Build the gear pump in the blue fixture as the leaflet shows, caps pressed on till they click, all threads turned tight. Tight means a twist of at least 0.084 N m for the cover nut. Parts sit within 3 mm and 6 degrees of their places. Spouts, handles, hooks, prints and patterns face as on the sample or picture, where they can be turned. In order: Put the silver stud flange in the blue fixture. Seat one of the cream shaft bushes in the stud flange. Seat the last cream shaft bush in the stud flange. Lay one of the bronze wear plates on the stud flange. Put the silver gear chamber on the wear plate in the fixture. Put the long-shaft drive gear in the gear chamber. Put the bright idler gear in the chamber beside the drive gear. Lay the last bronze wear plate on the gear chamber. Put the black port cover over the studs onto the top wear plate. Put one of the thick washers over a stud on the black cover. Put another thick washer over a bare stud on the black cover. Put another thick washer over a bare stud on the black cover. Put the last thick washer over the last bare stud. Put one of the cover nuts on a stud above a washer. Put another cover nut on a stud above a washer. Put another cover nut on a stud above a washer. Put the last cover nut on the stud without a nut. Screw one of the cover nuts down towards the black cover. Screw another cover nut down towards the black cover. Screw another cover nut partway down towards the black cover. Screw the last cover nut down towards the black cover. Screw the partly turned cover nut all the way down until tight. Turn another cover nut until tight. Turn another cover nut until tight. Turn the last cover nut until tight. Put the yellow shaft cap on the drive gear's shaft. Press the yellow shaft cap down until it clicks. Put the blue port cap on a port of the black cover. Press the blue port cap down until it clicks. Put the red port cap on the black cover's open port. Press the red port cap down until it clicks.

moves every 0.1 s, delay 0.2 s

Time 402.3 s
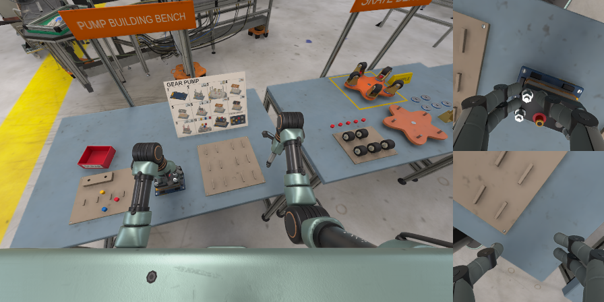C557 R551662351500600500558500581069t500456646i512543647m488543646e553620273 L440670328509599505414510450018t500518646i512483647m488483647e434628247 E500556

hold
hold
hold
L501500498500480501500
L503502498500459501500
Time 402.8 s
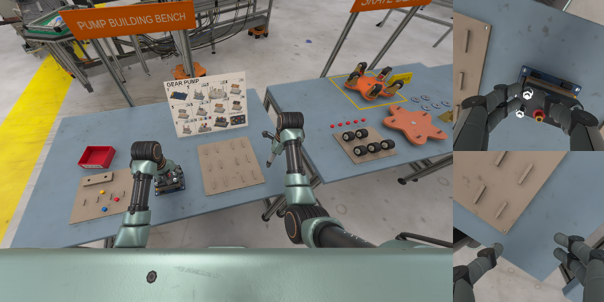C557 R551662351500600500558500581069t500456646i512543647m488543646e553620273 L440669328509599505414510450018t500518646i512483647m488483647e434628247 E500556

L504502498500448500500
L503502499500447500500
L502502500500447500500
L502502501500446500500
L502502501500447500500
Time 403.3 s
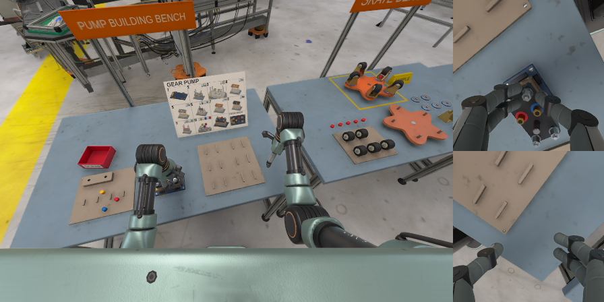C557 R551662351500600500558500581069t500456646i512543647m488543646e552620273 L441670329501600510488510401018t500518646i512483647m488483647e440628245 E500556

L502502501501450500500
L501501501501465500500
L500500500500482500500
L500500499500494500500
L500500499
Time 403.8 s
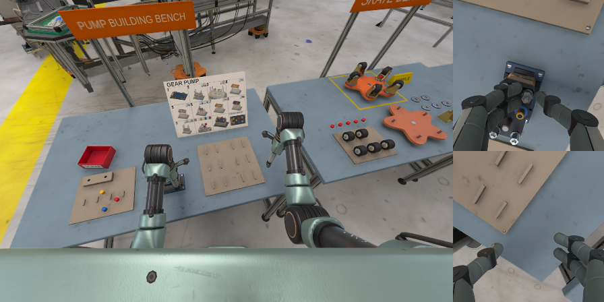C557 R551662351500600500558500581069t500456646i512543647m488543646e552620273 L441671329495599509546510412018t500518646i512483647m488483647e445628246 E500556

hold
hold
L500499500500498500500t500497499i500502499m500501499
L500500501500496500500t500493497i500505498m500505498
Lt500495500i500505500m500504500
Lt500497501
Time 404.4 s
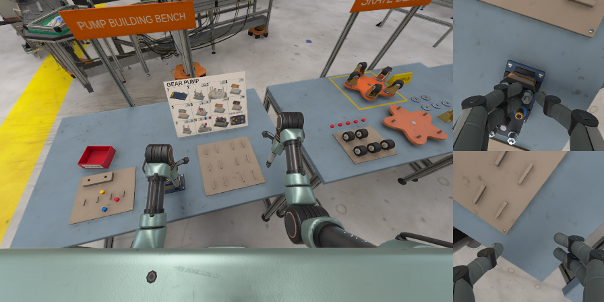C557 R551662351500600500558500581069t500456646i512543647m488543646e552620273 L441671329495599509549510413016t500517645i512484646m488484646e446628246 E500556

L500499499500499500500t500498501i500503501m500502501
Lt500501500i500504500m500504500
Li500505500m500504500
Li500505500m500499500
Li500505500m500499500
